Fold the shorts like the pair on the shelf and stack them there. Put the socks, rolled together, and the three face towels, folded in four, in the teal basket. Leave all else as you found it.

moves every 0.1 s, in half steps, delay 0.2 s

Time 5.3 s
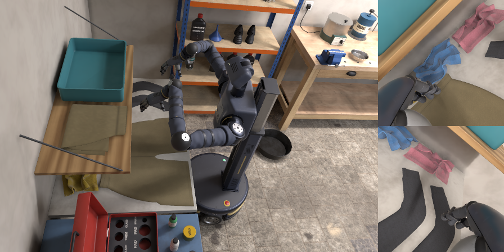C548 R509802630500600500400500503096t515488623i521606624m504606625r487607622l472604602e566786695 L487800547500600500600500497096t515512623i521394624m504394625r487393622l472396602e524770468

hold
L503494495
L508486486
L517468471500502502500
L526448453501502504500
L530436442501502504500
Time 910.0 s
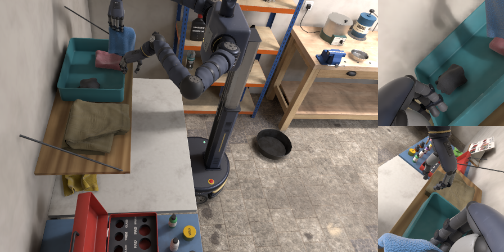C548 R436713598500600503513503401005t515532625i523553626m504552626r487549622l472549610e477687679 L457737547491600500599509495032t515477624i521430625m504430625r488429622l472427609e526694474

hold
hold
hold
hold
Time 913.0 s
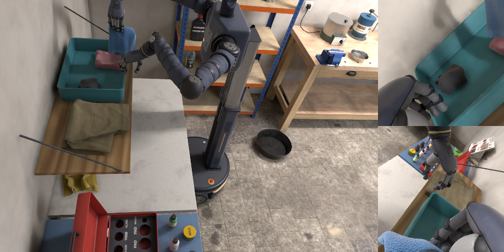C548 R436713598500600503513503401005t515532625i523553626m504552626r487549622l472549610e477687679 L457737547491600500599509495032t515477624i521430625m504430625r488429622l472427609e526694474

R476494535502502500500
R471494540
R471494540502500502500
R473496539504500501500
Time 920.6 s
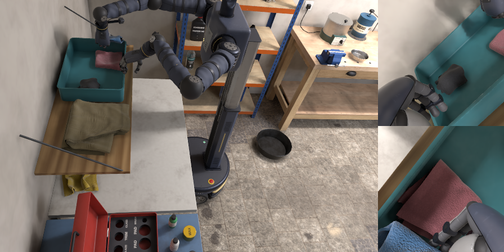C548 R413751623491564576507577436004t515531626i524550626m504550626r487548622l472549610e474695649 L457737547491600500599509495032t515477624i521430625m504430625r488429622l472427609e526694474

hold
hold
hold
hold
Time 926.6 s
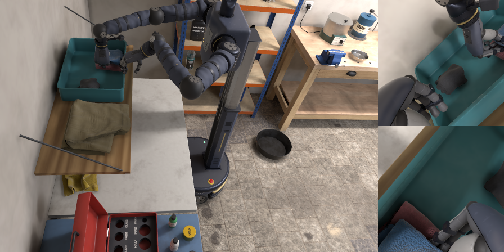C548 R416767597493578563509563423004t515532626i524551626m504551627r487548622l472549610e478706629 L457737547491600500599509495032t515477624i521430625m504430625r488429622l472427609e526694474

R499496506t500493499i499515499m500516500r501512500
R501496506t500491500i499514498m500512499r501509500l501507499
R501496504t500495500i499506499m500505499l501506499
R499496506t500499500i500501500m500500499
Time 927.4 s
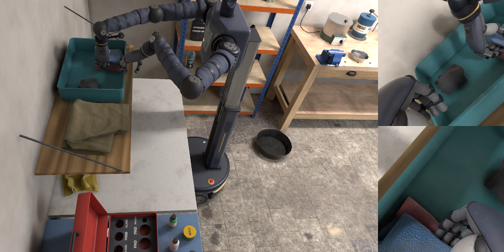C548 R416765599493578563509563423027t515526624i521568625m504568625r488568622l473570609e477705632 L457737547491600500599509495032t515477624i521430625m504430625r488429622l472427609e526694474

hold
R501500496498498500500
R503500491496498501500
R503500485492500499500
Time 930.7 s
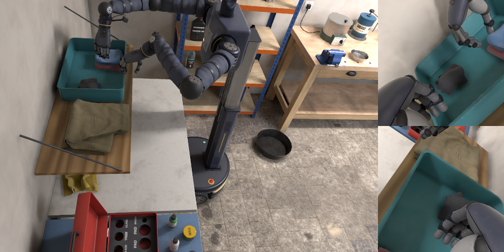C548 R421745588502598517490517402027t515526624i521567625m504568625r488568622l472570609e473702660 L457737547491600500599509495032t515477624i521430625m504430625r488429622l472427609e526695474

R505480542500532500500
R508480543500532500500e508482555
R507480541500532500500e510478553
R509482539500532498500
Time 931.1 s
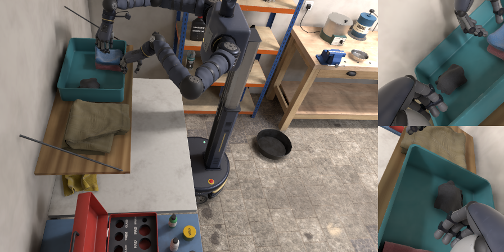C548 R422741596505598517470517406027t515526624i521567625m504568625r488568622l472570609e474699671 L457737547491600500599509495032t515477624i521430625m504430625r488429622l472427609e526695474

R509486539500532498500
R509488541500532500500t500497500i500503500m500503500r500504500l500503500
R509490541500532500500
R511492539500532500500i500503500l500503500
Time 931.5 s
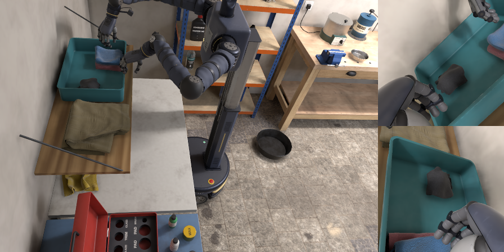C548 R424738604509599515449517416028t515526624i521568625m504568625r488568622l472570609e477696682 L457737547491600500599509495032t515477624i521430625m504430625r488429622l472427609e526694474

R513492538500532500500
R513492538500532500500
R515492538500532500500
R515494538500532500500
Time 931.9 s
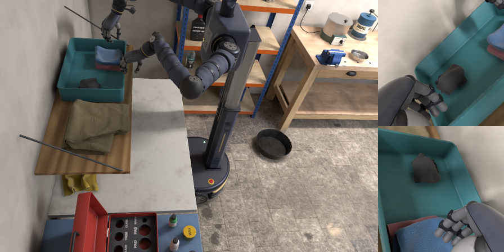C548 R427736613512599512430517431033t515523624i521571625m504571625r488572622l472573609e480695691 L457737547491600500599509495032t515477624i521430625m504430625r488429622l472427609e526694474

R515494538502532498500e518486531
R517494538502532498500e517486529
R519494537500530500500e520490533
R517498538500530500500
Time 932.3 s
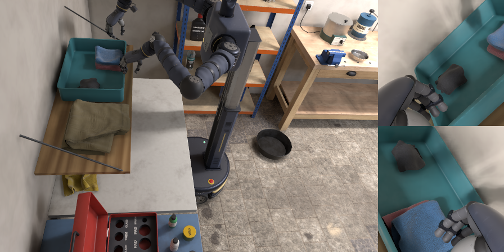C548 R430735621515598509416518449033t515523624i521571625m504571625r488572622l472573609e484692698 L457737547491600500599509495032t515477624i521430625m504430625r488429622l472427609e526694474

R513498528500524500500
R509500517500514500500
hold
hold
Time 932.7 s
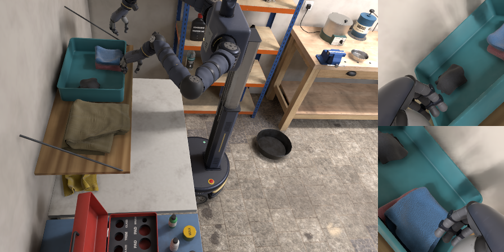C548 R433734627516599506408517465033t515523624i521571625m504571625r488572622l472573609e487692703 L457737547491600500599509495032t515477624i521430625m504430625r488429622l472427609e526694474

R500500498502500500500
hold
hold
R508498499498500502500 L503498504
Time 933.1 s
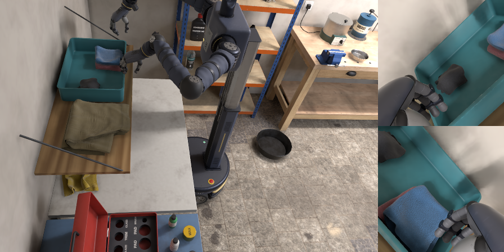C548 R433735627516598506408517465033t515523624i521571625m504571625r488572622l472573609e487691702 L457737547491600500599509495032t515477624i521430625m504430625r488429622l472427609e526694474

R518498497497502505500 L507498505
R533500492496502509500 L512496508
R547500488496502513500 L516496511
R554498484497504515500 L519494515
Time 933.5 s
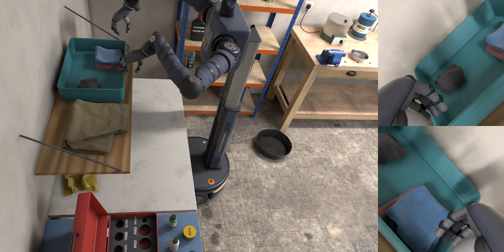C548 R436735626512599504407513466033t515523624i521571625m504571625r488572622l472573609e489692705 L458737548491600500599509495032t515477624i521430625m504430625r488429622l472427609e526694474

R554498484495504515500 L519494515
R552498485494504513500e510498512 L519494515500502502500
R552500485494504513500e508498509 L517496515
R552500485495504515500e505500505 L517496513
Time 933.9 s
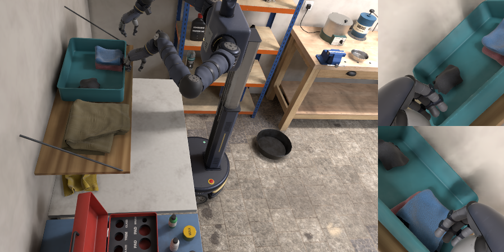C548 R447734622501600501405502468033t515523624i521571625m504571625r488572622l472573609e491692708 L462736551490599500599510494032t515477624i521430625m504430625r488429622l472427609e525694475

R550500485494504513500e503500504 L517494513
R539500489496502509500e502496500 L514496510
R523500494499502506500e497500496 L509498506
R509500496e496504499
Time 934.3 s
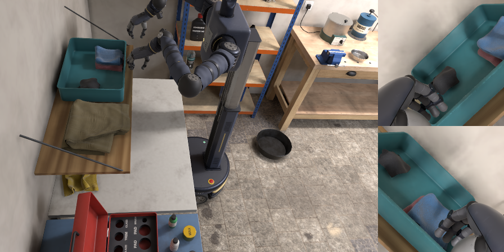C548 R457734619492600497405491471033t515523624i521571625m504571625r488572622l472573609e492692709 L465735554489599501599511494032t515477624i521430625m504430625r488429622l472427609e524693476

Re498498498 L500500502
R500502500
hold
hold
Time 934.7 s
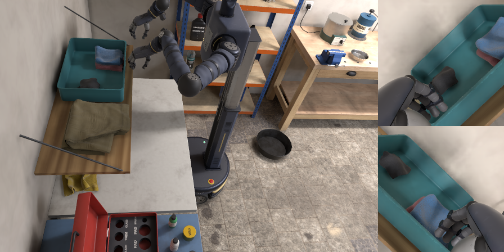C548 R458734619490599497405490472033t515523624i521571625m504571625r488572622l472573609e492692708 L466735554490599501599510494032t515477624i521430625m504430625r488429622l472427609e524693476

B495500497
B486500492
B475500485
B465501479
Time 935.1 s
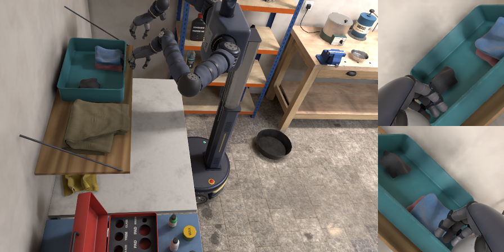C548 R460735620491600497404490472033t515523624i521571625m504571625r488572622l472573609e495692710 L467735555490600501599510493032t515477624i521430625m504430625r488429622l472427609e525693477

L513494504 B456501473
R511496504 B449502469
B442502466
B437502464
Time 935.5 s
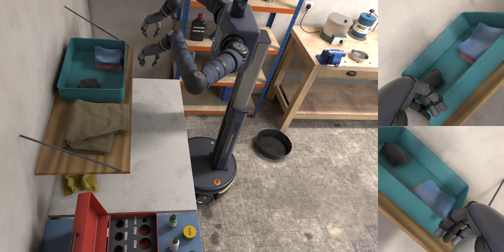C548 R480734631490600498403490480033t515523624i521571625m504571625r488572622l472573609e521692717 L482735565490599501598510486032t515477624i521430625m504430625r488429622l472427609e533693482

B433502463
B432503460
L504498499 B431503459
B432503461
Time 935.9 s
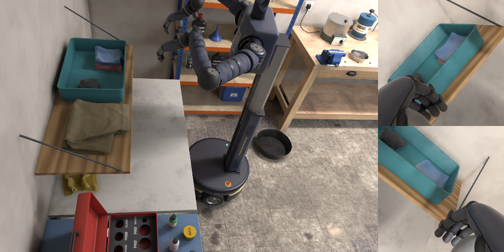C548 R512734643490600499401490491033t515523624i521571625m504571625r488572622l472573609e563692725 L506735578490599503596510474032t515477624i521430625m504430625r488429622l472427609e548693490

R500500500 B435502464
B440502466
R495500497500500500500 B445502469
B452502472
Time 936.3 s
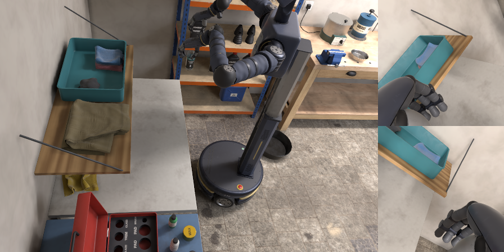C548 R546734652490599500401490502033t515523624i521571625m504571625r488572622l472573609e605692727 L533734588490599504593510464032t515477624i521430625m504430625r488429622l472427609e563693496

B461501478
L496502501 B470501484
R492504499 L494504499 B480501489
B490500494
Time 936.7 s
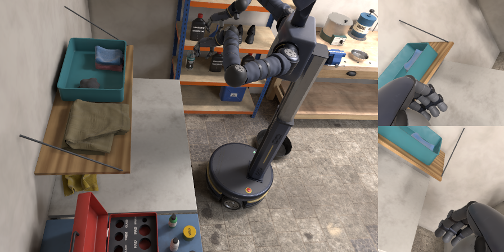C548 R567734656489599501401489509033t515523624i521571625m504571625r488572622l472573609e631692726 L550734593490599504590511457032t515477624i521430625m504430625r488429622l472427609e573693499

B498500501
B502500506
B503500513
B503500519
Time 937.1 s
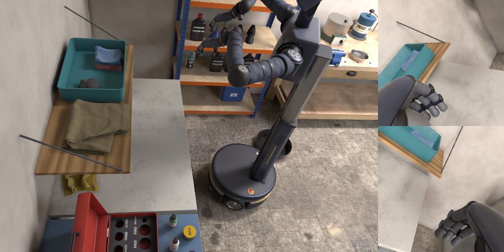C548 R568734655490599501401490509033t515523624i521571625m504571625r488572622l472573609e633692726 L551735592491599504590510457032t515477624i521430625m504430625r488429622l472427609e575693498

B504500526
L503498495 B506501532
R499498496 B507501539
B507501544
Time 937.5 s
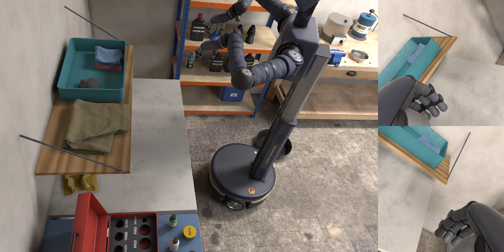C548 R563734647490599500401490502033t515523624i521571625m504571625r488572622l472573609e622692723 L550734583490599504593510464032t515477624i521430625m504430625r488429622l472427609e581693491

B508501549
B509501554
B510501560
R502500498 B510501564
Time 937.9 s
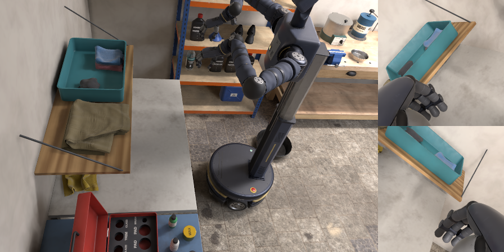C548 R552734631490599498401490487033t515523624i521571625m504571625r488572622l472573609e600692714 L549735566490599502597510478032t515477624i521430625m504430625r488429622l472427609e594693479

R500500498500498500500 L501500496 B511501568
R500500498 B512501572
R500500498 B512501576
B513501578
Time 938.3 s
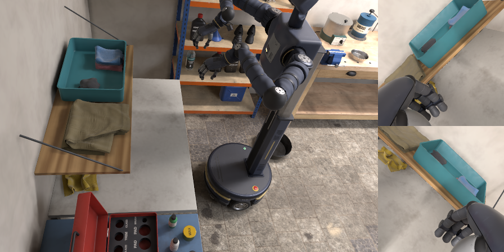C548 R543734606490599496406490467033t515523624i521571625m504571625r488572622l472573609e573692697 L553735541490599500599510498032t515477624i521430625m504430625r488429622l472427609e615693466

B513502580
B513502583
B513502584
B514502584
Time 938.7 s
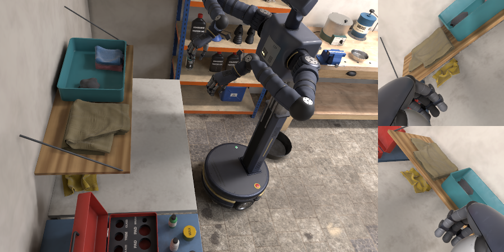C548 R538734575492599494417490445033t515523624i521571625m504571625r488572622l472573609e545692670 L564735515490599498597510522032t515477624i521430625m504430625r488429622l472427609e642693456

B514502585
L500500500500498500500 B514502585
B513502584
B513502583
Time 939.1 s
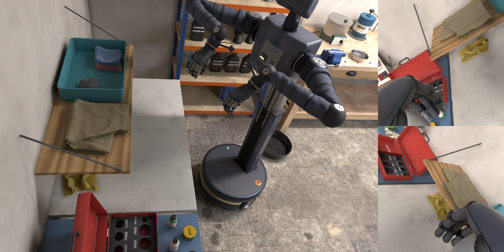C548 R542734541494599492434490426033t515523624i521571625m504571625r488572622l472573609e524692636 L582735490491599495588510547032t515477624i521430625m504430625r488429622l472427609e672693453

L502498502 B513502582
B513502580
B512502577
B512502574
